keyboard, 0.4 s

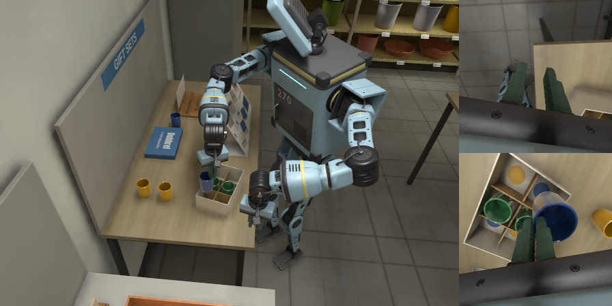R -50 980 956, -4 100 -2, -91 -5 -42, 5. L 111 1005 734, 0 100 0, -94 0 35, 24. Base. Camera 1162, 1 67 74, 100 -2 0

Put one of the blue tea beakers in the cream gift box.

R> f16 w1 x5
